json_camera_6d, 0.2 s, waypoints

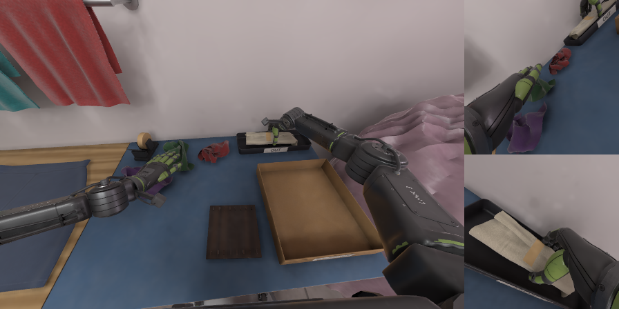R 208 -89 804, -1 66 75, -8 -75 65, 63, tips 15 4 124, 21 83 125, 4 82 125, -13 81 122, -28 90 109. L -231 97 566, 6 45 89, -19 88 -43, 30, tips 56 -104 74, 26 -144 97, 4 -154 102, -18 -145 97, -40 -125 83. Base. Head -3 46. Camera 1344, 0 -69 -72
{"right": {"position": [0.208, -0.089, 0.804], "rotation": [-0.997, 0.053, -0.063, -0.081, -0.753, 0.653], "gripper": 0.063, "thumb": [0.015, 0.004, 0.124], "index": [0.021, 0.083, 0.125], "middle": [0.004, 0.082, 0.125], "ring": [-0.013, 0.081, 0.122], "little": [-0.028, 0.090, 0.109]}, "left": {"position": [-0.231, 0.097, 0.566], "rotation": [0.981, 0.140, -0.137, -0.187, 0.882, -0.432], "gripper": 0.030, "thumb": [0.056, -0.104, 0.074], "index": [0.026, -0.144, 0.097], "middle": [0.004, -0.154, 0.102], "ring": [-0.018, -0.145, 0.097], "little": [-0.040, -0.125, 0.083]}, "base": [0.000, 0.000, 0.000], "head": [-0.051, 0.805]}

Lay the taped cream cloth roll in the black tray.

{"right": {"position": [0.207, -0.084, 0.808], "rotation": [-0.997, 0.052, -0.062, -0.080, -0.752, 0.654], "gripper": 0.048, "thumb": [0.015, 0.023, 0.123], "index": [0.020, 0.071, 0.124], "middle": [0.004, 0.079, 0.125], "ring": [-0.012, 0.078, 0.122], "little": [-0.027, 0.090, 0.109]}, "left": {"position": [-0.231, 0.098, 0.566], "rotation": [0.981, 0.140, -0.137, -0.186, 0.882, -0.432], "gripper": 0.029, "thumb": [0.055, -0.104, 0.074], "index": [0.026, -0.144, 0.097], "middle": [0.004, -0.153, 0.101], "ring": [-0.018, -0.145, 0.097], "little": [-0.040, -0.125, 0.083]}, "base": [0.000, 0.000, 0.000], "head": [-0.051, 0.805]}
